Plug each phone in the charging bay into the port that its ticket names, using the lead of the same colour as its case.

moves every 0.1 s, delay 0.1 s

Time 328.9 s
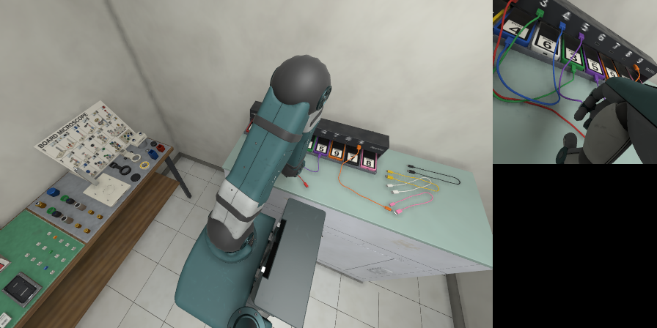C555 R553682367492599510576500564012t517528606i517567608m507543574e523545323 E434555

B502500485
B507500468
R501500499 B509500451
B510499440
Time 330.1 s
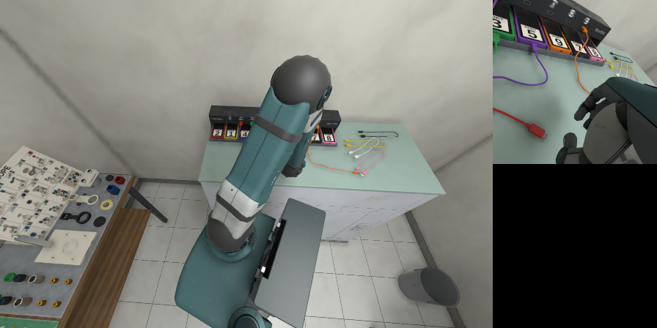C555 R554682367492599510577500564012t517528606i517567608m507543574e523545323 E434555

hold
hold
R494507506500498500500
R488515512500496500500
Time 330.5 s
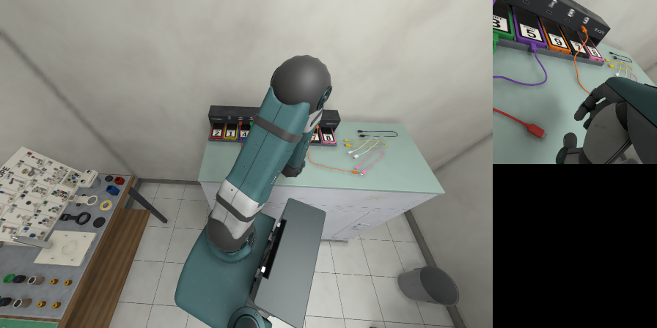C555 R553682367492599510576500565012t517528606i517567608m507543574e523546324 E434555

R486521515501496501500
R486523516501496501500
R489522511
R494519505
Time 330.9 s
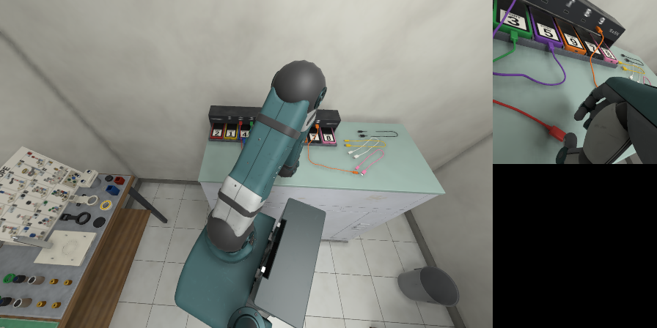C555 R547691373490599510572500569012t517528606i517567608m507543574e526554334 E434555

R499514501
R500510500t501505500i501495500
R500505500
Ri501495500
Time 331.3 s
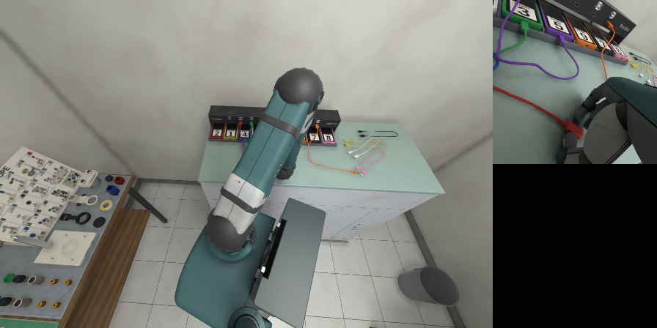C555 R547696374490599510572500569009t517530606i518564608m507543574e527557337 E434555

hold
hold
Rt500498500i500499500
Rt500502499i500495499m500500498
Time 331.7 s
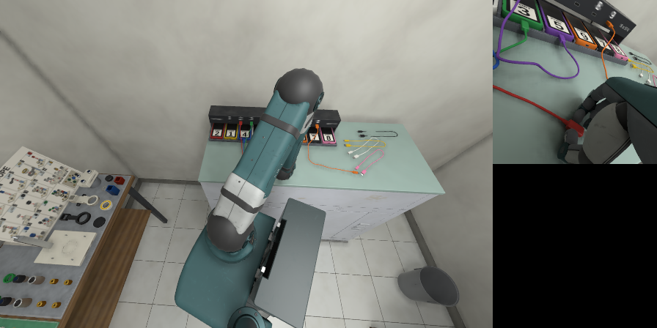C555 R547696374490599510572500569004t518533606i518561607m507543574e527557337 E434555

Rt500506498i501493497m500500497
R499501500499498499500t500507498i501493497m500500497
R499501500495488494500t500503499i500496499m500500497
R499501501490478488500t500501500i500498500m500500497
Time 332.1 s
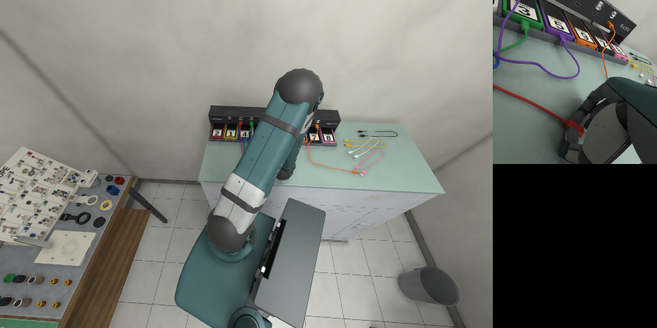C555 R547696374491599509570500571002t518534605i518558607m507543571e527557337 E434555

R499501501489474485500m500500497
R499501501490473483500t500499500i500499500m500500497
R499501501491473482500m500501499
R498501500493474482500m500500501
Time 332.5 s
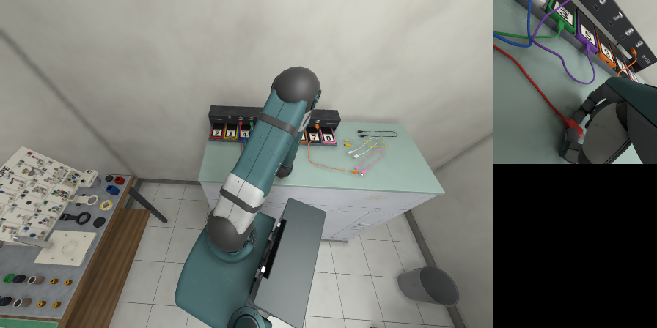C555 R548696374514599495539499592002t518533606i518558607m507543567e525557338 E434555

R497502500495475481500i500500501m500500502
R498502500496477481500m500500503
R498502499498480481500
R499502499499481480500t500499501m500500502
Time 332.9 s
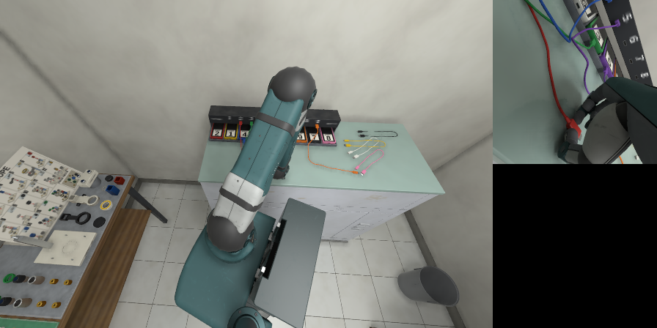C555 R548696374542591498505499600003t518533606i519558607m507544570e525559340 E434555

R499502499500483480500
R499502499502485480500m500500502
R500503499503487481500
R500503499503489482500
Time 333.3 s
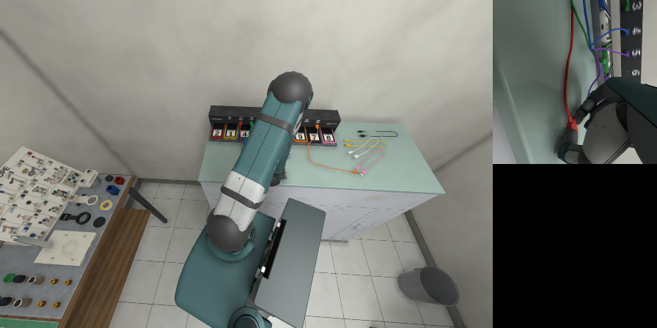C555 R549695375565575513482499598003t518532606i519558607m507543572e526566346 E434555

R500502499502494488500
hold
hold
R501503499502501499500
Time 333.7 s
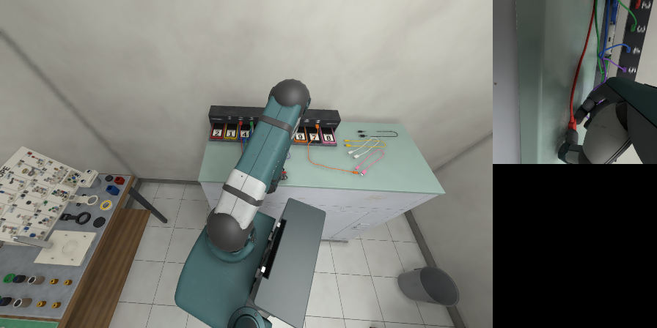C555 R549695375573566520474500597004t518532606i518558607m507544573e527569348 E434555

R501503499504501499500t500501500i500499500
Rt501508497i501493497m500500499
Rt502515493i503486492m500500497
Rt503519489i504482488
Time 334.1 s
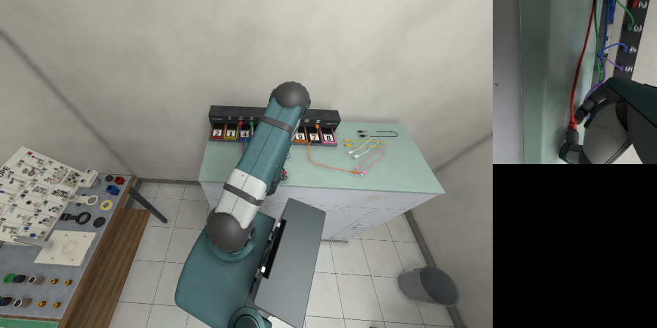C555 R549695375573564522475496597002t517534605i518558607m507544572e527572349 E434555

Rm500500497
R500497500498500500500t503520489i504481488m500500497
R500491500496499501500t504519489m500500497
R500484501496499500500t503518489i503482489m500500497
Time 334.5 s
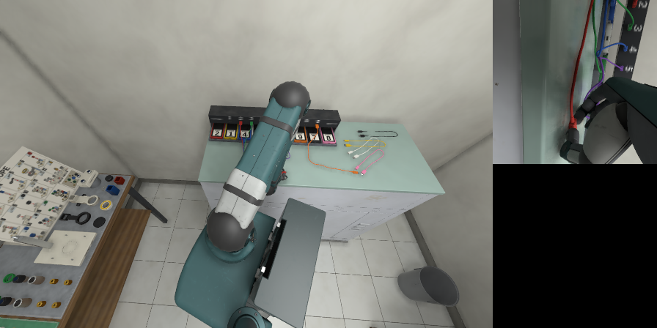C555 R549694375573565521474498597001t517534606i519557608m507544568e526568347 E434555

R500480500t503514491i503486491m500500497
R500480500500500500500t502510494i502490494m500500497
R500481500t501509495i501491495m500500497
R500488500m500501498
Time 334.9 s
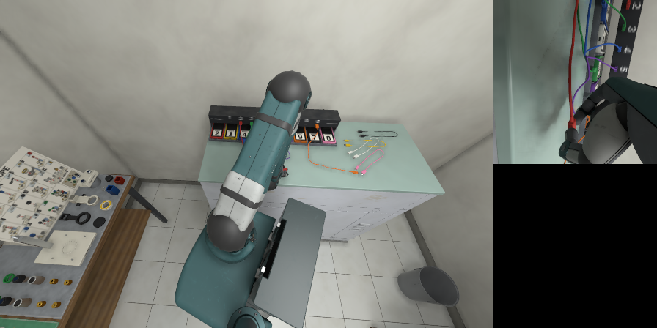C555 R549686375573566520474500596001t518534606i520557608m507544564e523559341 E434555

Rt501509495
hold
hold
hold
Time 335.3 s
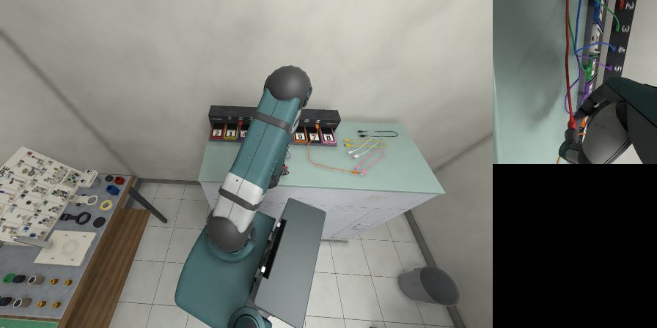C555 R549684375573566520474500596002t518534606i518557608m507545562e522558341 E434555

R493495508500497500500
R484489516500494500500
R476484524500492500500
R470482528500490500500
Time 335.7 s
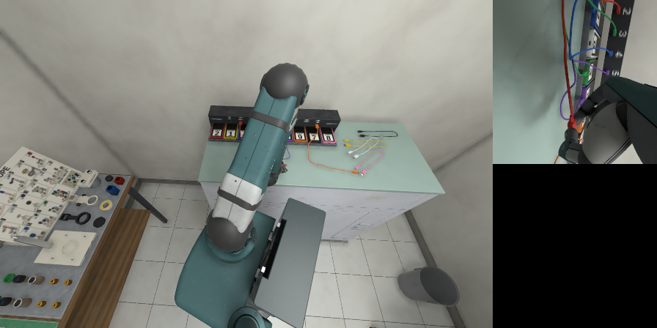C555 R544681379572566524468500595002t518534606i518557608m507545562e517554339 E434555

R467480529500489500500
R465480528500489500500t501511494i502489494
R462479526500489500500t501513492i503487492
R461479524500489501500t501515491i503486491
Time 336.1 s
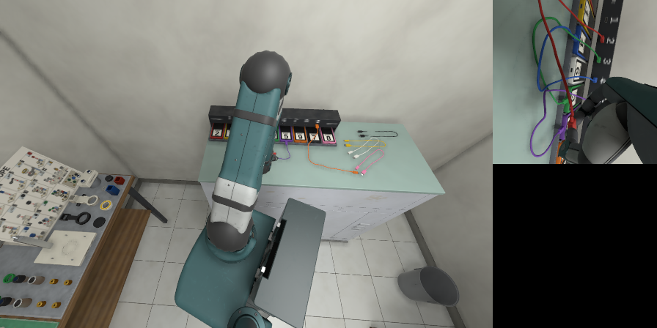C555 R531673392567565535454500589002t518534606i518557608m507545562e506547335 E434555

R459479521500489501500t502517489i504484489
R458479519500489500500t502519488i504482488
R458478516500489500500t502520487i504482487
R458479513500490501500
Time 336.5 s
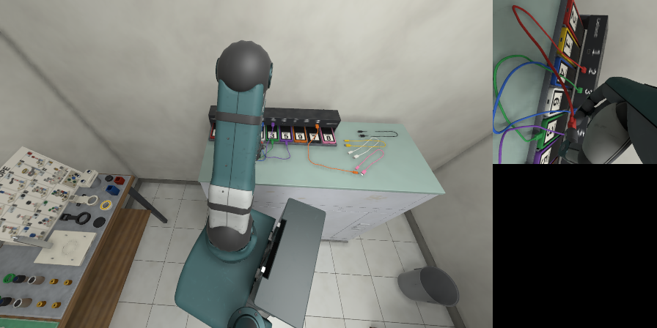C555 R514663401561565545441501580002t518534606i518557608m507545562e496541329 E434555

R465482509500492501500
R474487507500494500500
R485493504t502518488i504483488
Rt501514491i503486491m500501499
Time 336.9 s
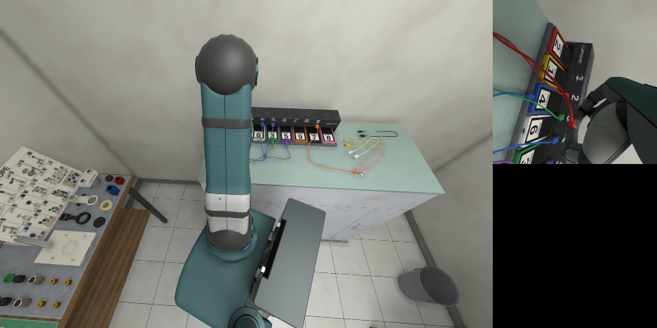C555 R502657405556566551432501574002t518534606i519557608m507545562e492538324 E434555

Rt500510494i502490494
R499501500500500500500t500509495i502491495
R499500500
Rm500500501 B499500508
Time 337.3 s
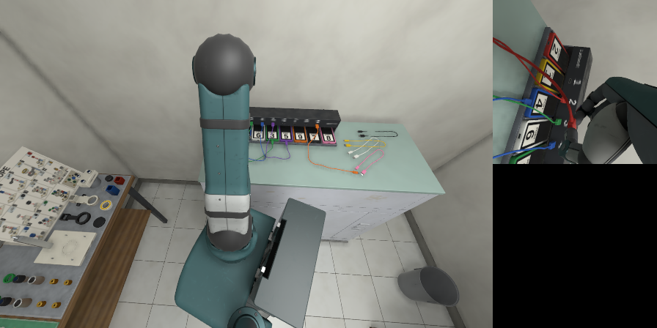C555 R501657405555566551432500573002t518534606i519557608m507546562e492538324 E434555

B498500524
R499500500 B496500542
B494500556
R499500500 B493500565
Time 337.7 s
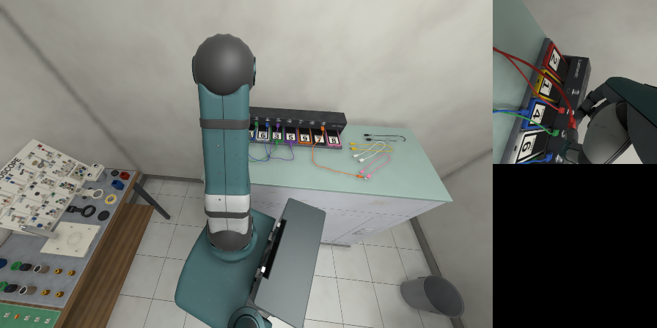C555 R500657405555566551432500573002t518534606i519557608m507546562e491538323 E434555

R500500499501500500500 B493500569
B493500567
R499500500500500500500 B493500560
B495500549
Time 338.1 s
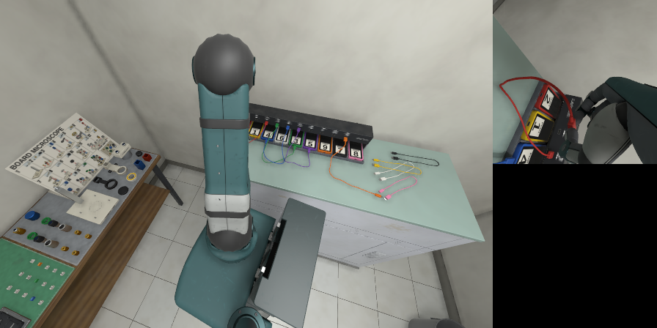C555 R500657405555565552432500573002t518534606i519557608m507546562e491538323 E434555

R501500500 B497500534
B498500516
R500500501 B495500503
B487500499
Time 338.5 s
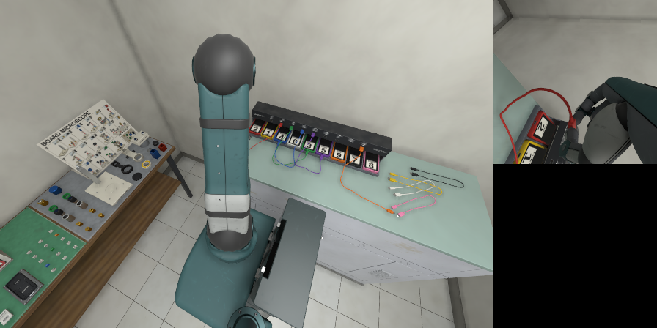C555 R501657405555565552432500573002t518534606i519557608m507546562e493538324 E434555

B476500499
B466500500
B456500501
R501500499 B448500502
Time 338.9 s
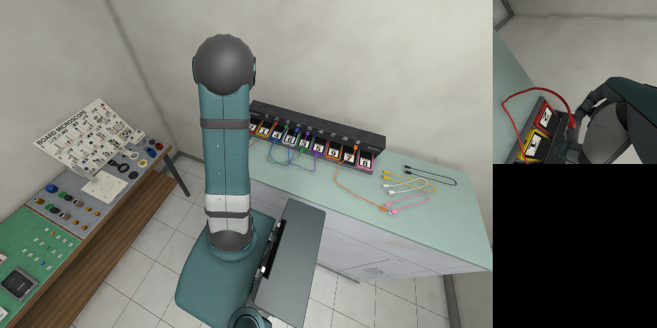C555 R501657405555565551432500573002t518534606i519557608m507546562e494538323 E434555

B441500502
B436500501
B433500501
B431500500
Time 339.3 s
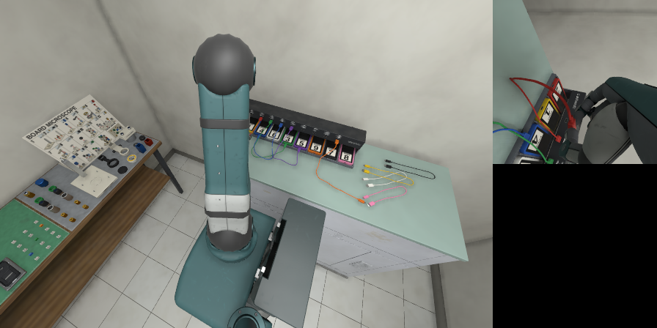C555 R501657405555565551432500573002t518534606i519557608m507546562e495538322 E434555

B431500500
B433500500
B437500500
B443500500
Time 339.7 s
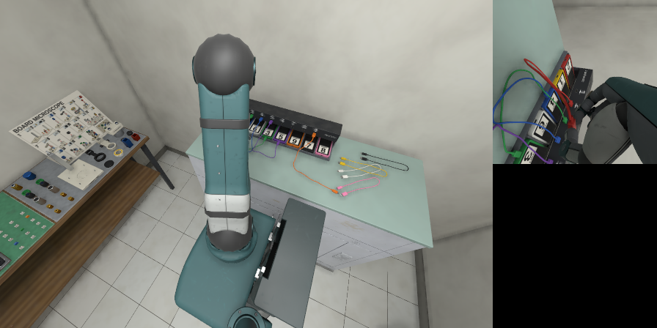C555 R500657405555566552432500573002t518534606i519557608m507546562e494538323 E434555

B450500500
B458500500
B468500500
B479500500
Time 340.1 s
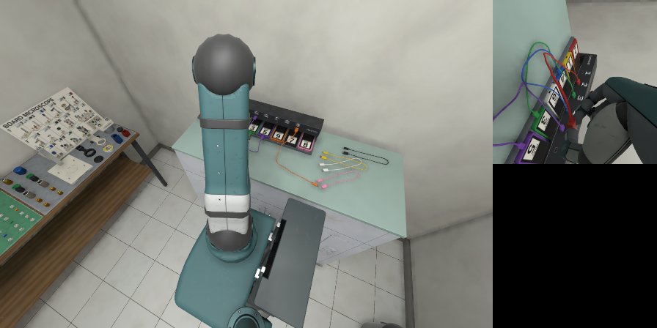C555 R500656405555566552432500573002t518534606i519557608m507546562e492538323 E434555

B490500500
hold
hold
hold
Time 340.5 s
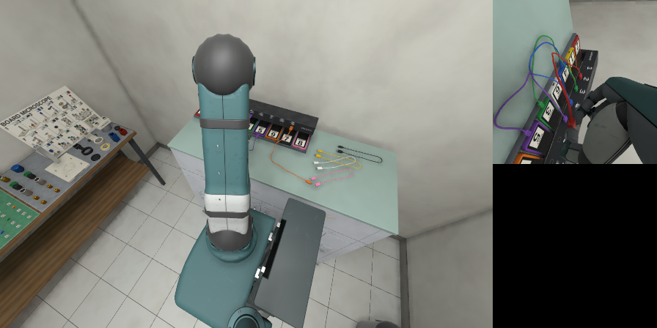C555 R501657405555565552432500573002t518534606i519557608m507546562e492538324 E434555

hold
R499500501 B500500500
R489504507500498500500
R479508515500495500500
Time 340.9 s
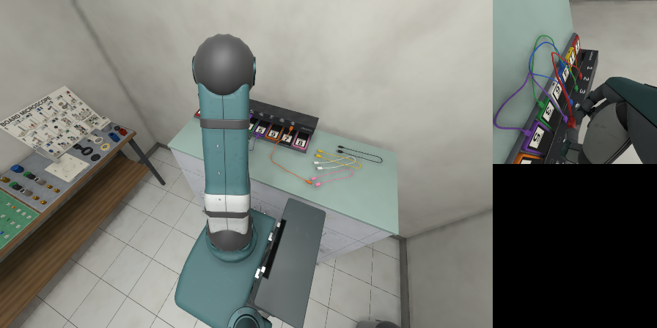C555 R500657405555566552432500573002t518534606i519557608m507546562e491539325 E434555

R469511522499493500500
R462513527499492501500
R459514529500492501500t502511494i502489494
R457514529500492501500t502513492i502487492
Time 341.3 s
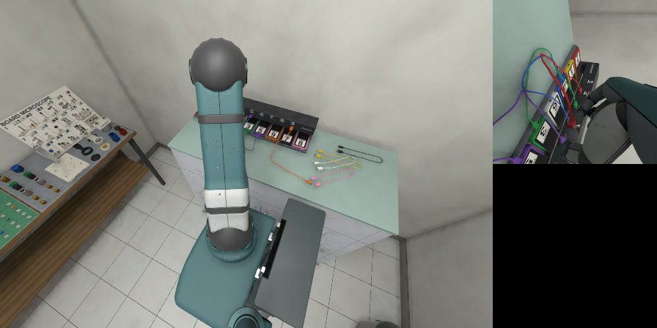C555 R487662415549566556425500566002t518534606i519557608m507546562e486544334 E434555

R456514529499492501500t502515491i502486491
R456514528499492501500t502517490i501484489
R456514528500493501500t503519488i503482488
R456514528500493501500t502520487i504482487
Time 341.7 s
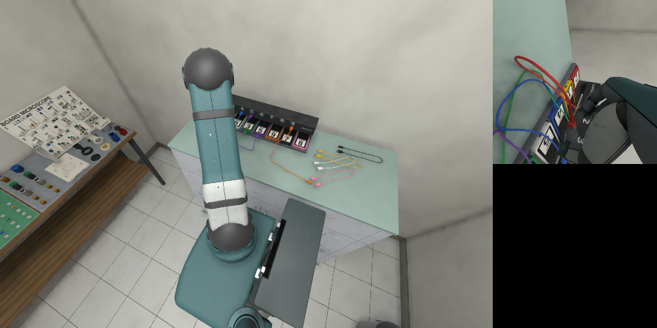C555 R470668428543567561418500557002t519534607i518557608m507546562e479552343 E434555

R457514529500494501500
R457515529500494501500
R456515528499494500500
R456514528499494500500
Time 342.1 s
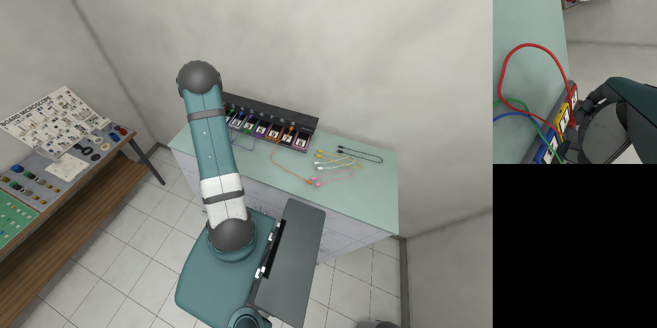C555 R452674441537568564413500550002t519534607i519557608m507546562e471563350 E434555

R457513528500495501500
R457514528500495501500
R457514528500495501500
R459514528500496501500
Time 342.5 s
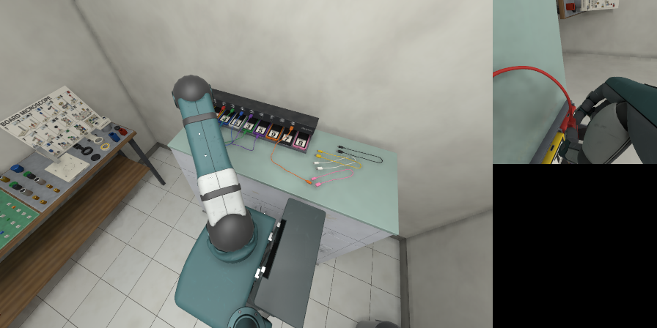C555 R435680453532569565410501544002t519534607i519557608m507546562e464576356 E434555

R469514526
R482514524500499500500
R494512520500500500500
R502511517500501500500
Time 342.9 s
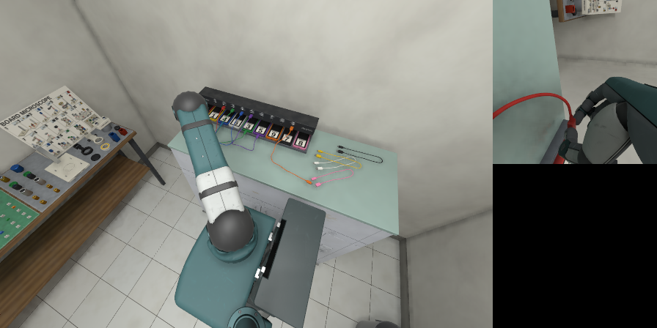C555 R424686464530569566409501541002t519534607i519557608m507546562e460589360 E434555

R505509513500502501500t502519488i504483488
R504507509t501515491i502486491m500500499
Rt501511494i502490494
R500500501501500500500t500509495i501492495
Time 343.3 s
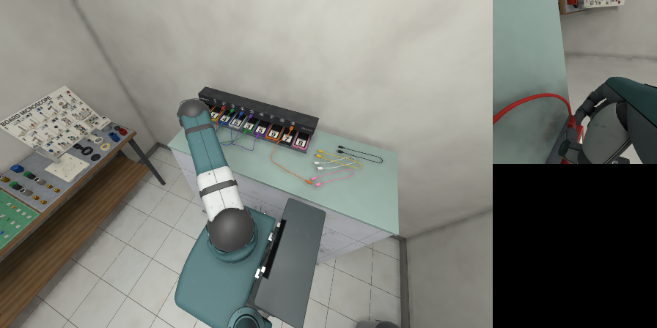C555 R426690469531570565410500543002t519534606i520557608m507546562e461594362 E434555

R500499500t501509495i500491495
Rm500500501
hold
R500500502
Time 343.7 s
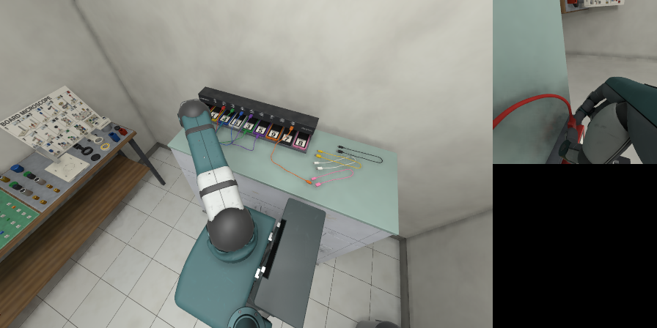C555 R426690469531569565410500543002t518534606i518557608m507546562e461594362 E434555

R501500505499501501500
R502500507
R502500507500501501500
R502500505
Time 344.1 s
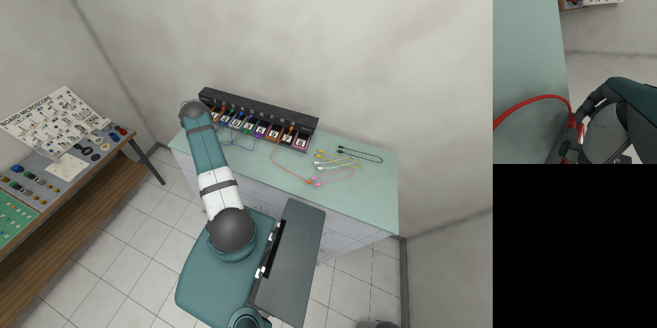C555 R426690472531570564410500544002t518534606i518557608m507546563e461596363 E434555

R502500504500501500500
R502500504
R502500504
R501500504t500510494i502490494
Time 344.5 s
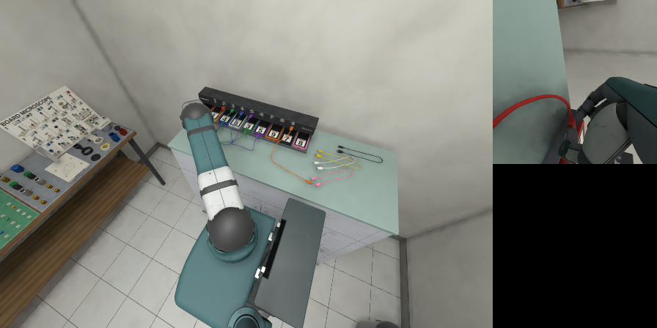C555 R427690473532570564411499545002t519534606i518557608m507546563e462597363 E434555

R501501503t500512493i502489493
Rt500514492i503487492
Rt500516491i503485491
Rt501518489i504483489
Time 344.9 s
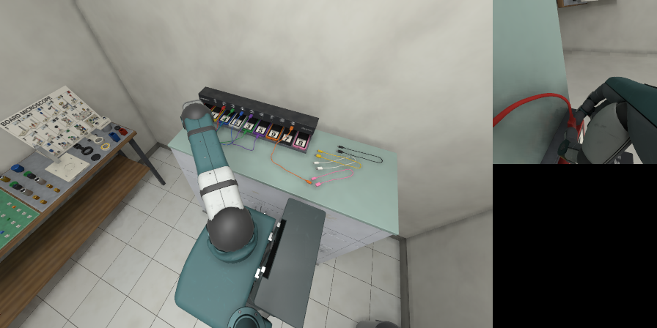C555 R427690474532570564411499545002t519534606i518557608m507546563e462598364 E434555

R501501502t501520488i504482488
R503501502
R504501502t501519488
R505501501500501500500
